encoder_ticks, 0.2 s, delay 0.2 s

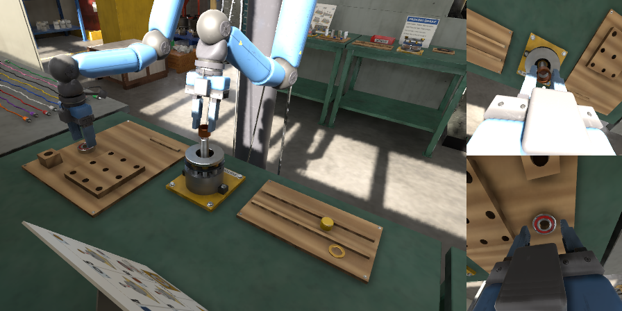R joints 5 19 74 0 -93 -5, 552 -254 40, 0 0 -100, 0 -100 0, 64. L joints -13 2 123 -8 -112 24, 459 157 188, 25 7 -97, 26 -97 0, 31. Torso joints 807. Base. Camera 956 550 516, -71 -43 -55, -55 83 5
2101,2267,2893,2049,984,1993,64,1902,2074,3448,1962,774,2324,31,807,0,0,2048

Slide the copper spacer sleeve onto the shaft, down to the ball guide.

2101,2267,2892,2049,984,1993,64,1902,2072,3442,1962,782,2325,0,807,0,0,2048
